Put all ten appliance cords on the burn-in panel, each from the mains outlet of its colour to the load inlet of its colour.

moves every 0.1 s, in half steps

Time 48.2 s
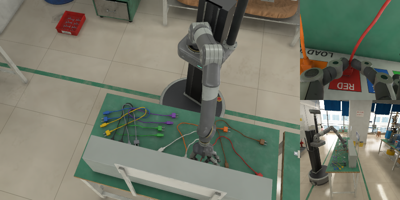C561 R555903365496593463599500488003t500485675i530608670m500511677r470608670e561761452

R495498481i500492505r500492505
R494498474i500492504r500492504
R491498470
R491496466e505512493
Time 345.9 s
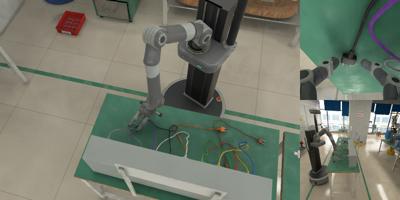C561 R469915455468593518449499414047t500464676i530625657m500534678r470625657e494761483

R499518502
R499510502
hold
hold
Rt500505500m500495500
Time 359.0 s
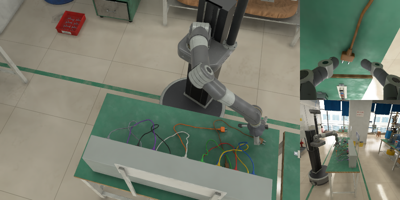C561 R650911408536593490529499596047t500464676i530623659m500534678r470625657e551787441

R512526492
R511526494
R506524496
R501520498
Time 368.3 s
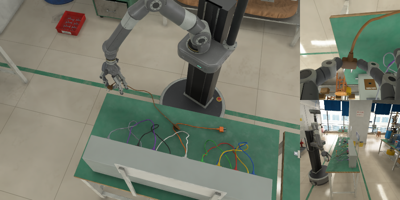C561 R418876488486593465592499462030t500472675i530599675m500525677r470594676e494740527

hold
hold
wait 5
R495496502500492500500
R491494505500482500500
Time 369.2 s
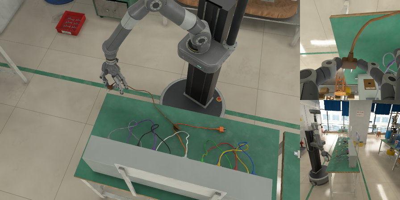C561 R418875488487593465593499464030t500472675i530599675m500525677r470594676e494740528

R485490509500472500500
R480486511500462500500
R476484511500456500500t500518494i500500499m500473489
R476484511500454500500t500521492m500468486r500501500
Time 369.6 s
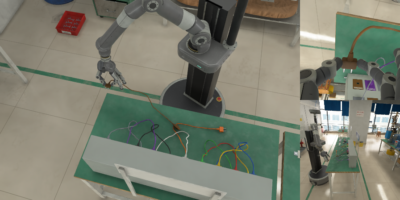C561 R414872490497593463600500490030t500472675i530599675m500525677r470594676e489744530

R473482512500452500500t500525490i500499500m500463482
R473482512500452500500t500529488i500496502m500458479e469534522
R473482512500452500500t500532486m500454475e470536514
R474482515498452499500t500534484m500449470e472536495
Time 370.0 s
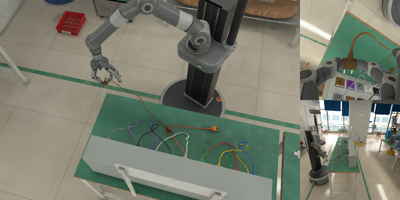C561 R408869493511593465596499527029t500473675i530596676m500525677r470595676e483751534

R476482510498454499500
R478484506499458502500
R482488507499466502500
R486492507500476500500
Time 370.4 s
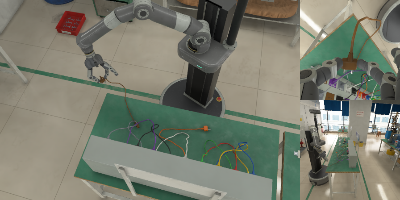C561 R404865495521593469583500556029t500473675i530595676m500525677r470595676e477759532

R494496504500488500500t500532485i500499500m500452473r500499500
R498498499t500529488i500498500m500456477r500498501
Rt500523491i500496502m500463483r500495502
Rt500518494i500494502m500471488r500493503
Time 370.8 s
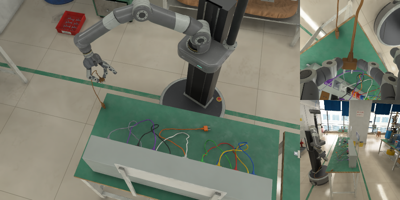C561 R403864496523593470579500561029t500473675i530593677m500525677r470593677e476761532

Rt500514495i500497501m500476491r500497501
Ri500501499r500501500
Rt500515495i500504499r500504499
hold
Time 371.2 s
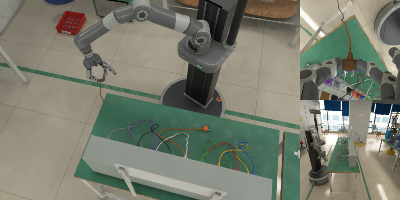C561 R403865496523593470580500561012t500478673i530591677m500513673r470592678e476761532

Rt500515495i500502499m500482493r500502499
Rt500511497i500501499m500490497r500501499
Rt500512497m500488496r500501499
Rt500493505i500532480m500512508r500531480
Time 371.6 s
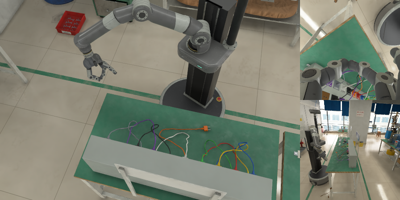C561 R403864496523593470580500561000t500486672i530593677m500504671r470593677e476761532

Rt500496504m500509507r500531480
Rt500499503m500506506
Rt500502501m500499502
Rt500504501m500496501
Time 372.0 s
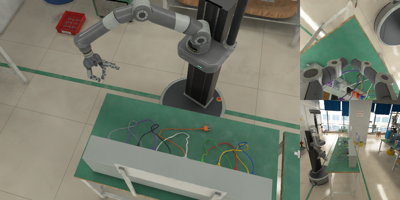C561 R403864496523593470580500561005t500483676i530624658m500512678r470623658e476761532

Rt500505500m500495500
R498502506500504500500t500493500m500510500
R492508518500514500500t500483500m500520500
R485512531500522500500t500476500m500526500
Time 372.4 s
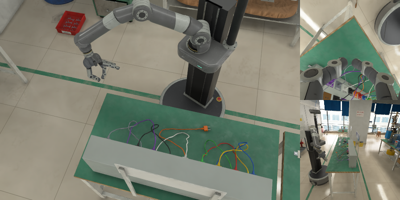C561 R402865497521593469582500557015t500480676i530625657m500518678r470624657e476761533

R481516540500530500500
R479520545500534500500
R478520547500536500500
R476518546500536500500
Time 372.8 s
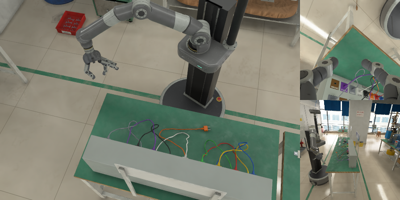C561 R397869507513593465594500535051t500462676i530625657m500536678r470624657e476761537

R477518544500534500500e500504522
R478520547502534501500e500504522
R478520547502536501500e499504519
R479518545500536500500
